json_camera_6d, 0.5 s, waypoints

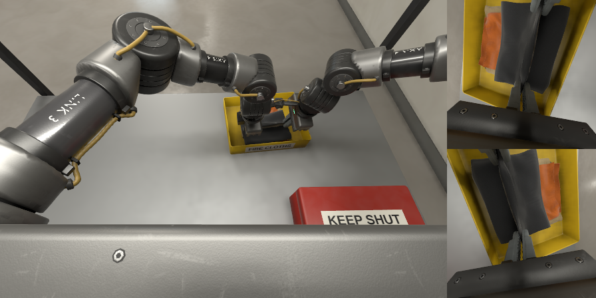R 229 -95 734, -12 21 97, -10 -97 20, 6. L 93 -80 726, 6 20 98, 10 97 -21, 6. Base. Head 0 61. Camera 671, 0 -48 -87
{"right": {"position": [0.229, -0.095, 0.734], "rotation": [-0.987, 0.076, -0.139, -0.104, -0.974, 0.201], "gripper": 0.006}, "left": {"position": [0.093, -0.080, 0.726], "rotation": [0.993, -0.111, -0.035, 0.101, 0.973, -0.206], "gripper": 0.006}, "base": [0.000, 0.000, 0.000], "head": [0.001, 1.065]}

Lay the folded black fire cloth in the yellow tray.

{"right": {"position": [0.231, -0.076, 0.737], "rotation": [-0.988, 0.078, -0.133, -0.105, -0.971, 0.216], "gripper": 0.007}, "left": {"position": [0.094, -0.062, 0.729], "rotation": [0.993, -0.111, -0.033, 0.102, 0.970, -0.222], "gripper": 0.006}, "base": [0.000, 0.000, 0.000], "head": [0.001, 1.065]}
